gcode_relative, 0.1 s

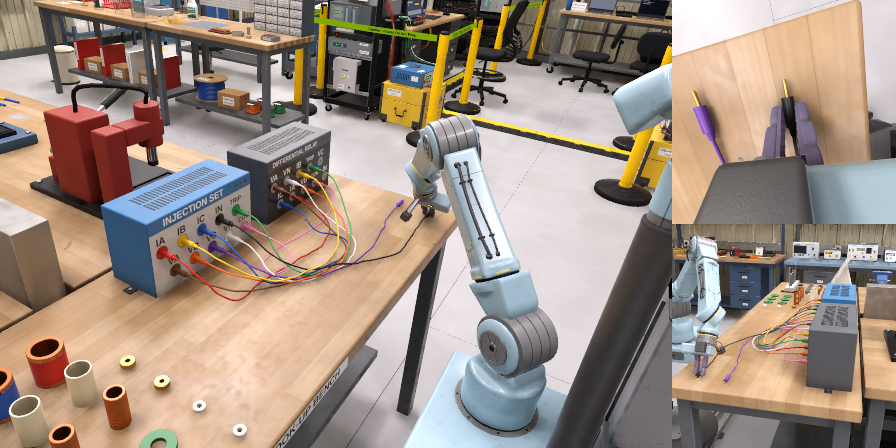R 420 -507 895, -1 -51 -86, -100 3 -1, 12. Camera 37 811 1596, 40 -77 -50, -87 -49 6

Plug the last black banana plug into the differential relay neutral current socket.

G91 G1 X0.9 Y0.2 Z4.9 A-0.1 B0.1 C0.2 S0.0
